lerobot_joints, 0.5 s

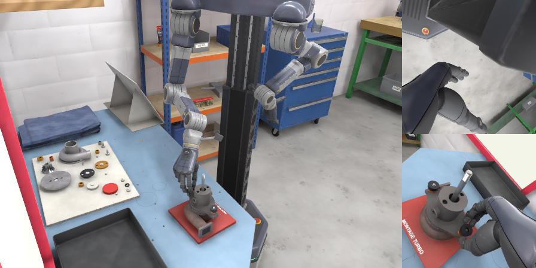R joints 1 16 -45 78 -12 -57 51, 482 25 104, 1 14 -99, 100 1 1, 27, tips 15 26 124, 24 68 126, 6 68 126, -10 41 60, -22 40 55. L joints -17 -62 -17 120 0 -103 0, -148 185 189, -91 39 -14, -2 29 96, 96, tips 15 12 123, 21 -106 124, 4 -106 125, -13 -107 122, -28 -104 102. Torso joints 716. Base. Camera 1327 423 869, -79 -35 -50, -42 91 3
{"right_j1.pos": 1.1, "right_j2.pos": 15.7, "right_j3.pos": -44.7, "right_j4.pos": 78.1, "right_j5.pos": -11.6, "right_j6.pos": -57.3, "right_j7.pos": 51.1, "right_grip.pos": 28, "right_thumb_x.pos": 14.6, "right_thumb_y.pos": 26.1, "right_thumb_z.pos": 124.3, "right_index_x.pos": 23.8, "right_index_y.pos": 67.8, "right_index_z.pos": 125.6, "right_middle_x.pos": 6.4, "right_middle_y.pos": 68.0, "right_middle_z.pos": 125.5, "right_ring_x.pos": -9.9, "right_ring_y.pos": 41.4, "right_ring_z.pos": 60.4, "right_little_x.pos": -21.8, "right_little_y.pos": 39.9, "right_little_z.pos": 54.8, "left_j1.pos": -17.1, "left_j2.pos": -62.5, "left_j3.pos": -17.1, "left_j4.pos": 119.6, "left_j5.pos": -0.4, "left_j6.pos": -102.9, "left_j7.pos": 0.2, "left_grip.pos": 100, "left_thumb_x.pos": 15.1, "left_thumb_y.pos": 12.0, "left_thumb_z.pos": 123.1, "left_index_x.pos": 21.1, "left_index_y.pos": -105.7, "left_index_z.pos": 124.2, "left_middle_x.pos": 4.0, "left_middle_y.pos": -106.2, "left_middle_z.pos": 125.3, "left_ring_x.pos": -12.5, "left_ring_y.pos": -106.9, "left_ring_z.pos": 121.5, "left_little_x.pos": -28.1, "left_little_y.pos": -104.4, "left_little_z.pos": 102.2, "t1.pos": 716.0, "forward.pos": 0.0, "left.pos": 0.0, "turn_left.pos": 0.0}

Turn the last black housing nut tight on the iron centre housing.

{"right_j1.pos": 11.2, "right_j2.pos": 18.0, "right_j3.pos": -48.7, "right_j4.pos": 77.1, "right_j5.pos": 11.5, "right_j6.pos": -51.4, "right_j7.pos": 16.7, "right_grip.pos": 28, "right_thumb_x.pos": 14.5, "right_thumb_y.pos": 26.4, "right_thumb_z.pos": 124.3, "right_index_x.pos": 23.8, "right_index_y.pos": 67.9, "right_index_z.pos": 125.6, "right_middle_x.pos": 6.4, "right_middle_y.pos": 68.2, "right_middle_z.pos": 125.5, "right_ring_x.pos": -9.8, "right_ring_y.pos": 39.5, "right_ring_z.pos": 65.4, "right_little_x.pos": -20.9, "right_little_y.pos": 39.6, "right_little_z.pos": 57.4, "left_j1.pos": -17.2, "left_j2.pos": -62.6, "left_j3.pos": -17.2, "left_j4.pos": 119.7, "left_j5.pos": -0.4, "left_j6.pos": -103.0, "left_j7.pos": 0.3, "left_grip.pos": 100, "left_thumb_x.pos": 15.1, "left_thumb_y.pos": 12.0, "left_thumb_z.pos": 123.1, "left_index_x.pos": 21.1, "left_index_y.pos": -105.7, "left_index_z.pos": 124.2, "left_middle_x.pos": 4.0, "left_middle_y.pos": -106.2, "left_middle_z.pos": 125.3, "left_ring_x.pos": -12.5, "left_ring_y.pos": -106.9, "left_ring_z.pos": 121.5, "left_little_x.pos": -28.1, "left_little_y.pos": -104.4, "left_little_z.pos": 102.2, "t1.pos": 715.3, "forward.pos": 0.1, "left.pos": 0.1, "turn_left.pos": 0.0}
